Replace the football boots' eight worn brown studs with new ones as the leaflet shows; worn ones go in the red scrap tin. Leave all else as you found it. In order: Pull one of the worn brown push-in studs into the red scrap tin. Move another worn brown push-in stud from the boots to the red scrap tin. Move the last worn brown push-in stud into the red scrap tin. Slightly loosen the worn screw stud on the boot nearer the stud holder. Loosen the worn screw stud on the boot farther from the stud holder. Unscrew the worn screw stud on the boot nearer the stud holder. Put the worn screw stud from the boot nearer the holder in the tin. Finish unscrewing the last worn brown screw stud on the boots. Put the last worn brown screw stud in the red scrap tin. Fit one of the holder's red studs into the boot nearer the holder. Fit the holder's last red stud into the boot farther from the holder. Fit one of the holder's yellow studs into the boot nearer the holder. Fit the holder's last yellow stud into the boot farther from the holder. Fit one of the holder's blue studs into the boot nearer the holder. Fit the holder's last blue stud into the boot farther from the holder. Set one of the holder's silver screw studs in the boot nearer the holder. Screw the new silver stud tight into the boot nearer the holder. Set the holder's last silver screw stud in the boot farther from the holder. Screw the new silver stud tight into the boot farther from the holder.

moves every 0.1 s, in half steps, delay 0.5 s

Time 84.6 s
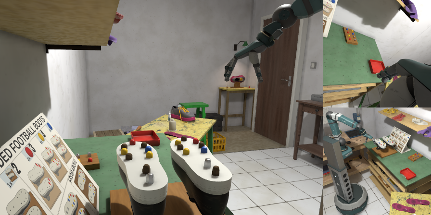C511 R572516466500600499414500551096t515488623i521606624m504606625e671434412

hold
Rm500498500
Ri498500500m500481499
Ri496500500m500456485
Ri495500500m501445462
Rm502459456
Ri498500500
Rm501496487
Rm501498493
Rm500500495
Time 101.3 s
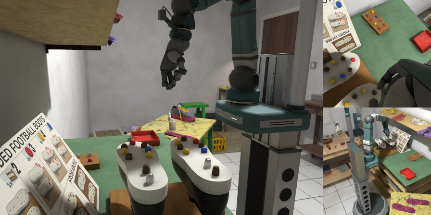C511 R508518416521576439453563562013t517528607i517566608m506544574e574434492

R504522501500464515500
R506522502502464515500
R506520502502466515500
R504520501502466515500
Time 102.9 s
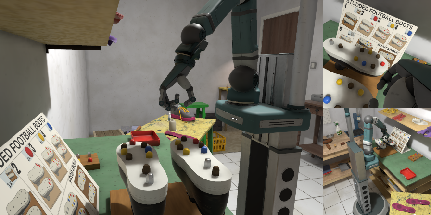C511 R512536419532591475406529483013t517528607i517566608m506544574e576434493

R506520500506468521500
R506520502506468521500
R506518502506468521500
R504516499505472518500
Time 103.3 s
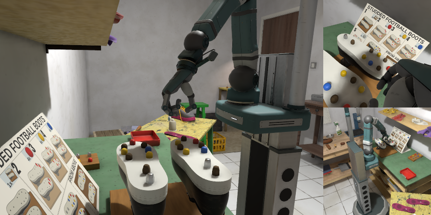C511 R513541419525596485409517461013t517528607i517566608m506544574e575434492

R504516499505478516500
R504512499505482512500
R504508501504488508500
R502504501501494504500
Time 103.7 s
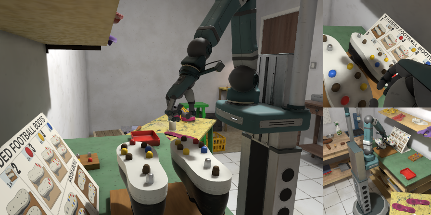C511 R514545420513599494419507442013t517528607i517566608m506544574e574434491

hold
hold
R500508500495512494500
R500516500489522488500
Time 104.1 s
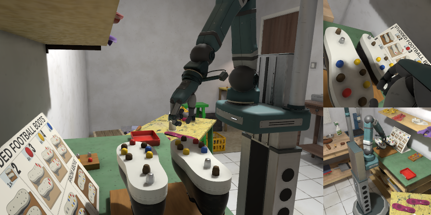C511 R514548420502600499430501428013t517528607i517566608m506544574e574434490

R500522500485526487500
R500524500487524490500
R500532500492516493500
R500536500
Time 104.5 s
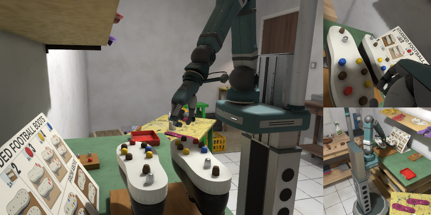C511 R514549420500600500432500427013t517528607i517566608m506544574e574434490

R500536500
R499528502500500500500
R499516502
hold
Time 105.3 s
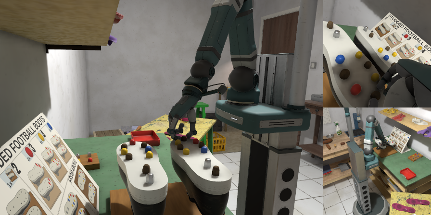C511 R515560419508599489419500441013t517528607i517566608m506544574e567437483

Rt500501500i500495500
Rt500497500i500495500
Rt500502498i501496498
Rt501513493i502488492m500500497
Rt503522488i505481486
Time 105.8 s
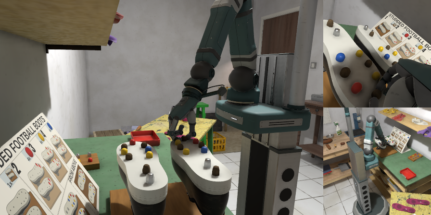C511 R515561420508599489419500441008t517531607i518563608m506544574e566437482

Rt503522487i505479485m500500497
R502496501t503523487i505478485m500500497
R502492501t502519490i504481488m500500497
R500486500t502515492i504484490m500500497
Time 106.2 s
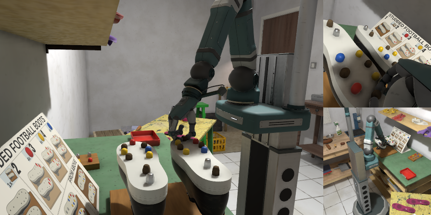C511 R514561419508599489419500441007t517530606i518559608m506544574e566437482

R500480500m500500497
R502470501t502517490i504482488m500500497
R498470506500502500500m500500497
R485478529500508500500t501513492i503486491m500500497
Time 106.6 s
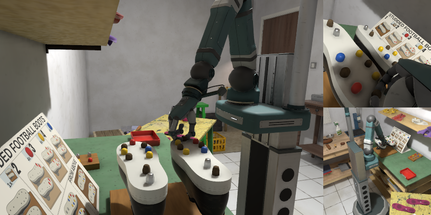C511 R515560420508599489419500441004t517533606i518560608m506544570e567437483

R470486556502514501500t501511494i502488493m500500497
R456498581504520501500m500501498
R445506594504524501500t502512494i503486492
R441516601503526503500t502515492i504484490
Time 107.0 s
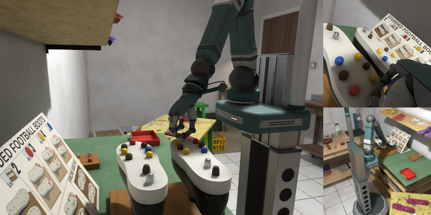C511 R515557420508599489419500441004t518533607i518559609m506544566e569436485

R441522603503528503500t502517490i504482488
R442528605504528501500t502520488i504480486
R442532605506528502500t503522486i505478484
R446534607506526502500t503524484i505476482
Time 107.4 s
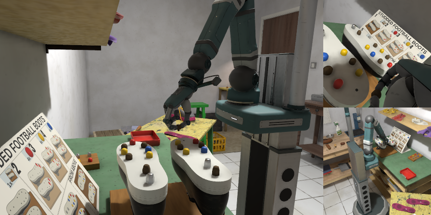C511 R510554429507599489414500448004t517533607i518559608m506544563e572435490

R450536608505526504500
R453538609504526501500
R457540610504528501500
R461542611504526501500
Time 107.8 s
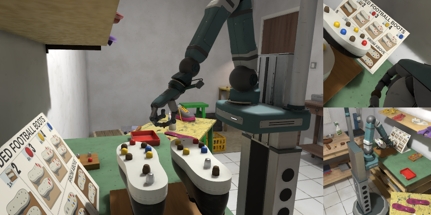C511 R499558449504599490406500466005t518533607i518559608m506545563e568435493

R464542615506526502500
R469542614506524502500
R473542613504524501500
R475542614504526499500
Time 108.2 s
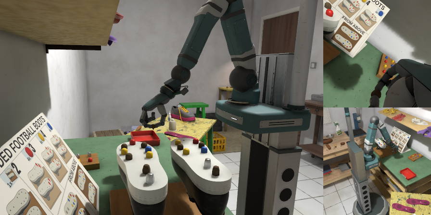C511 R489565470501600492401500484004t518533607i519559609m506545563e559437495

R479542615504524499500
R482542618504524499500
R484540617504524501500
R486538617504524501500
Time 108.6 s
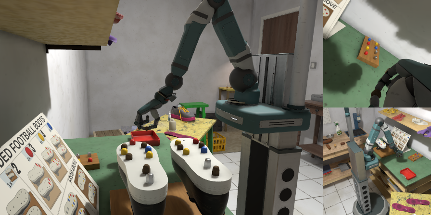C511 R482573491500600494400500502004t518533607i519559609m506545563e548441500

R489538616504522499500
R490532606504518499500
R491526589504516499500
R493518569502512501500
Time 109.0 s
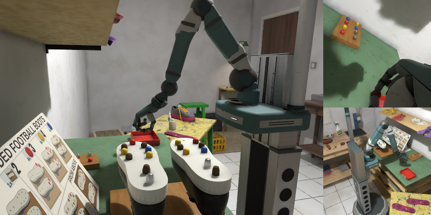C511 R478582513500600497402501519004t518533607i519559609m506545563e538447509

R497512551502508501500t503522485i505477483
R499506529502504501500t502520487i504479485
R500502513t502516490i503482488m500501499
Rt502512493i503486491m500501498
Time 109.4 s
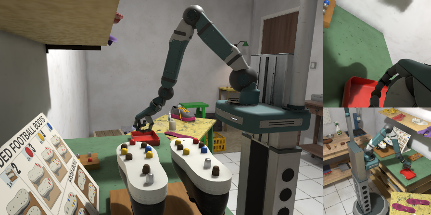C511 R475589535500600499406501534004t518533607i519559609m506545563e532454520

Rt501510494i502487492m500501499
R500502500t501509495i502489493
R500520500t501507496i502491495m500500501
R499538502t501506497i502492496
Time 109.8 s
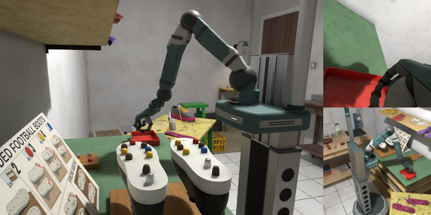C511 R474592546500600500408500540004t518533607i518559609m506545563e530457526

R499546502t501505497i501493496m500499501
R500542500t500504498i500494497
R500526500t500503498
hold
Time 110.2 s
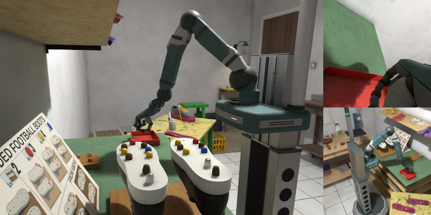C511 R474592546500600500408500540005t518533607i518559609m506546561e530457526

Ri501495497
Rt500502498m500500501
Rt500502499i501496498
Rt500501500i500498500m500500501
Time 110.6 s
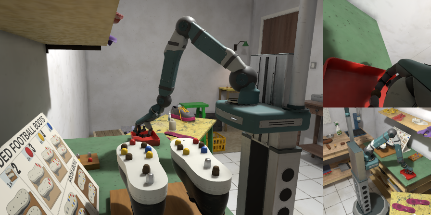C511 R474601547500600500408500540005t518533607i519559609m506545562e525463528

Rt500499500i500501500m500500499
Rt500496501i500503500m500500499
Rt500494501i500505500
Rt499494501i499506499m500499505
Rt499499499i499504499m500499506
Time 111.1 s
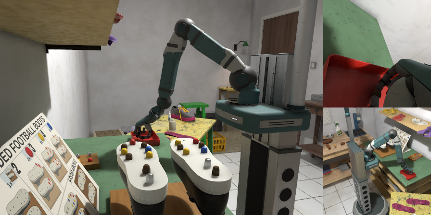C511 R474602547500600500408500540005t518532606i518560608m506545563e524465529

Rm500501507
R500496500t500502499m500500506
R500482500m500500505
R500466500i500499500m500499504
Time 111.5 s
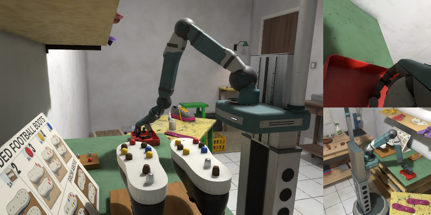C511 R474602547500600500408500540010t518529607i518563609m506545562e524464529

R501456498
R502454494
R503462470500494500500
R506474439500486500500
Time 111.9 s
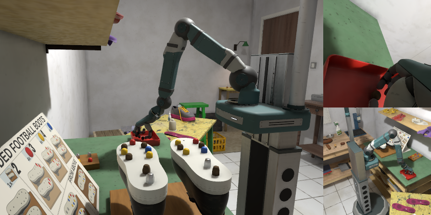C511 R474602547500600500408500540014t517527607i517567608m506545570e524464529

R508476413500480500500
R509472398500478500500
R509466392498476499500
R509464390498474499500
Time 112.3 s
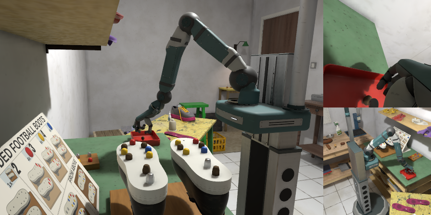C511 R474594546500600500408500540012t517528607i517566608m506544574e529458526

R511462390500472500500
R513462391500472500500
R516462390498472499500
R518460390498472499500
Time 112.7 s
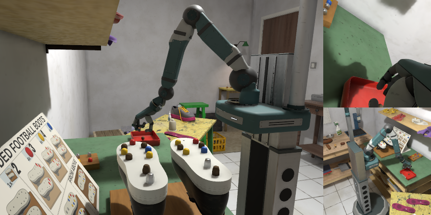C511 R475588531500600500404499528012t517528607i517566608m506544574e533452517

R522460390498472499500
R524458390498472499500
R528460391499472497500
R532460393499470497500
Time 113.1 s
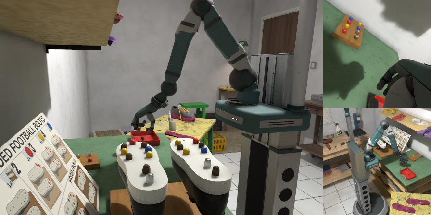C511 R478580509499600501400499509012t517528607i517566608m506544574e540446506

R535460394498470499500
R539460395498470499500
R544460394498470499500
R545462395498470499500
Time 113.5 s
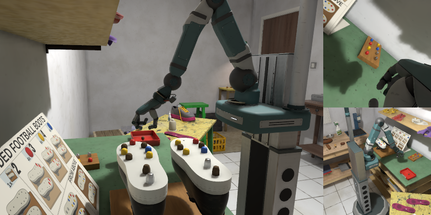C511 R482572488499600500401499490012t517528607i517566608m506544574e550440498

R549464396498470499500
R553464397498470499500
R557466398498470499500
R561468400498470499500
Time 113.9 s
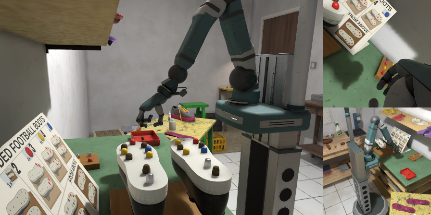C511 R488563467500600501405500469012t517528607i517566608m506544574e560437494

R565472401498470499500
R566474401499470497500
R568480402501470498500
R570484404500470500500
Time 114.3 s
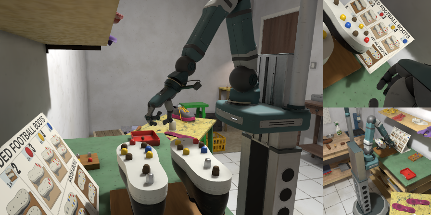C511 R498556448500600501414500450012t517528607i517566608m506544574e569435493

R565492413498474499500
R555498423498478499500
R542504440498484499500
R530504457498490499500
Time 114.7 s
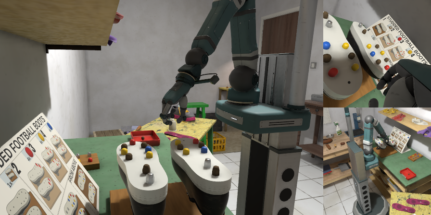C511 R509550428500600500426500432012t517528607i517566608m506544574e574434492

R518504476
R509500490500498500500
R503500497
R501500498500500500500
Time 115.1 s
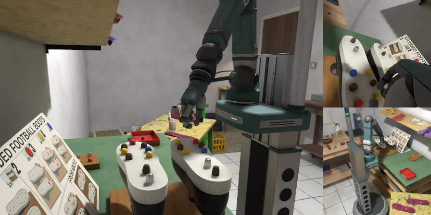C511 R521548412500600501440500420012t517528607i517566608m506544574e574435488

R500504500
R502518501
R502534501
R500544500
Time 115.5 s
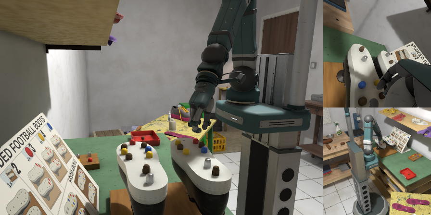C511 R525549406500600500444500417012t517528607i517566608m506544574e573435485

R500544500
R499536502
R501528503
R500516500
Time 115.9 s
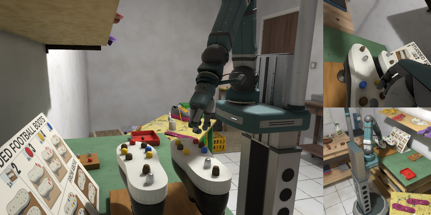C511 R525550406500600500444500417012t517528607i517566608m506544574e573436484

R500506500
hold
hold
Rt500505500i500495500
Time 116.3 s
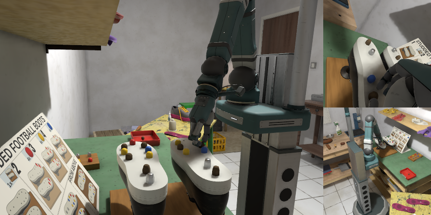C511 R525559406500600500444500417012t517528607i517566608m506544574e569438478

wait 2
Rt500501500i500495500
Rt500497499i500499500
Rt501507496i502492496m500500499
Rt502517490i503484490m500500497
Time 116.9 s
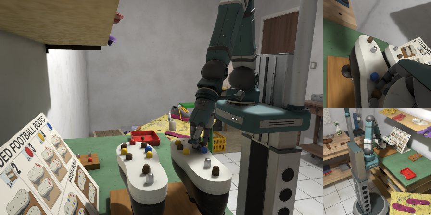C511 R525561406500600500444500417011t517529607i518565608m506544574e568438477

Rt503523487i505479485
R502498501m500500497
R503494499t503523486i504476484m500500497
R500490500i505476483m500500497
R500484500t504523485m500500497
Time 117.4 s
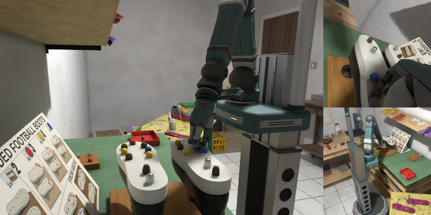C511 R525561406500600500444500417006t517531606i518560607m506544574e568438477

R499478502t503523484m500500497
R500474500
R490470513500504500500m500500497
R473472540500512500500
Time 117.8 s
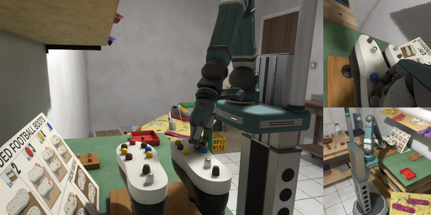C511 R525560406500600500444500417004t517533606i518560608m506544570e568438477

R454480567500520500500
R438488583500526500500i506476481m500501498
R429496593502530501500
R426504596502530501500
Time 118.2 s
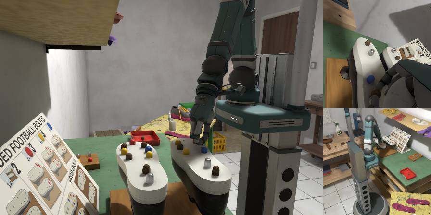C511 R525556406500600500444500417004t518533607i518560609m507544566e570437480

R427512601502532501500
R429518601502532501500
R432524604502532501500
R434528605502532501500
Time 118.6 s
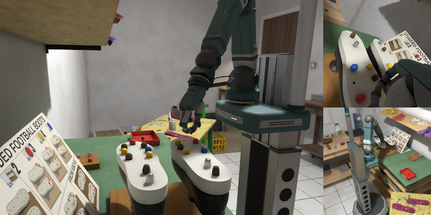C511 R518552417500600499434500424004t518533607i518560609m507544564e573435487

R437530608501532503500
R441534609501532503500
R446536611502532501500
R451538610502532501500
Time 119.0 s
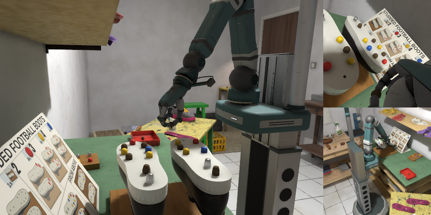C511 R504554436501600500419500441004t518533607i518560609m507545563e571435491

R454538613502532501500
R458540615502532501500
R462540614502530501500
R468540616501530503500
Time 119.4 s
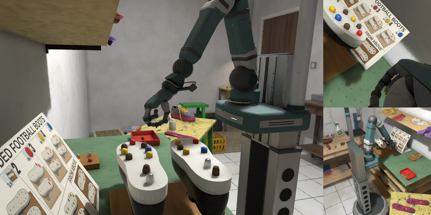C511 R492560457500600500408500460004t518533607i518560609m507545563e564436493

R472540617501530503500
R476542618502530501500
R479542619502530501500
R482540618502530501500
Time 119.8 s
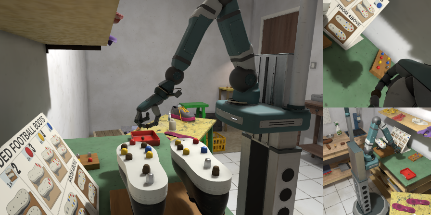C511 R483567478501600500402501482004t518533607i518560609m507545563e554439496

R486540619502528501500
R490540620502528501500
R493538622502528501500
R496536620502528501500
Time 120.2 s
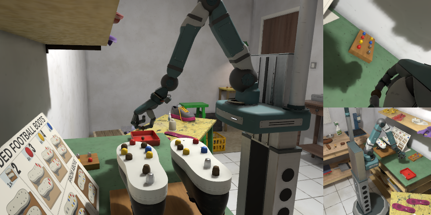C511 R477576500500600500400500503004t518533607i518560609m507545563e544443503

R496532612502524501500
R497526602502522501500
R497520583502516501500
R499514563500512500500
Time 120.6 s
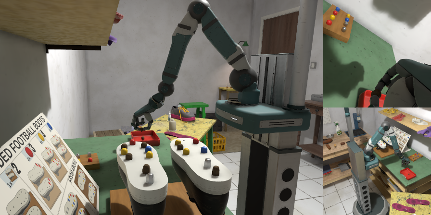C511 R475584523500600500403500523004t518533607i518560609m507545563e536449513

R500508540500508500500
hold
hold
R501500503
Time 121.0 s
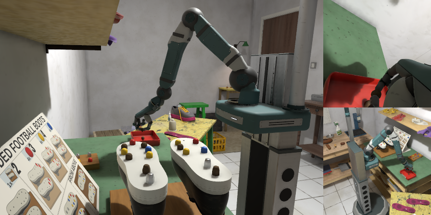C511 R473590545500600500408500540004t518533607i518560609m507545563e531456525

hold
hold
R506522495t502522486i506477482
R511542493t501518489i505480485
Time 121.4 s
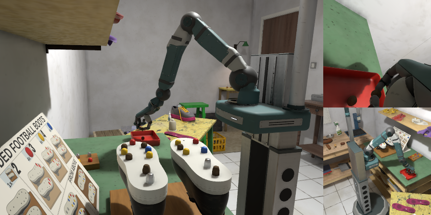C511 R473592554500600500411500545004t518533607i518560609m507545563e531458529

R508548494t500514492i504484488
R505540497t500511494i503486491
R503524499t500509495i503487492
R500510500t500508496i503488493
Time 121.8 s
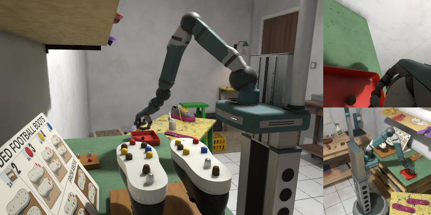C511 R473592554500600500411500545004t518533607i518560609m507545563e531458529

Rt500507496i501489493
Rt500506497i500490494
Rt500505498i500493495
Rt500502499i501497498
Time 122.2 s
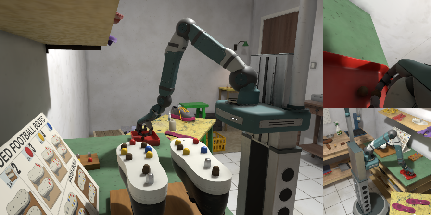C511 R475601553500600500411500545004t517533606i518560609m507545563e526464532

Rt500499500i501501500
Rt500497500i501503500
Rt500494500i501505500
Rt500493500i499507499m500499505
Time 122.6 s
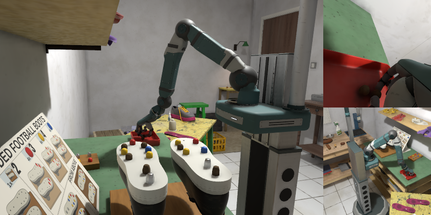C511 R475602553500600500411500545004t517533606i519559609m507545563e525465532

Rt500497500i498504499m500498507
Rt501500500m500498508
R500496500i498499500m500500506
R500482500t500501500m500501504
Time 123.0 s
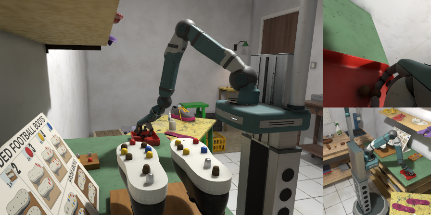C511 R475602553500600500411500545008t517531606i520562609m507545563e525465532

R500466500t500501500m500501503
R500456500
R504452495500498500500
R510452474500494500500
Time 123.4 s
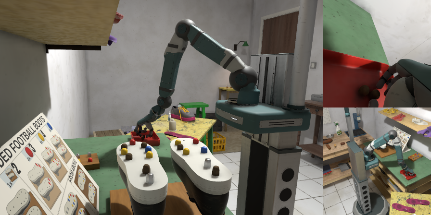C511 R475602553500600500411500545013t517527606i518567608m507542570e525465532

R518454449500490500500
R525450426500486500500
R527444412500482500500
R527442401498480499500
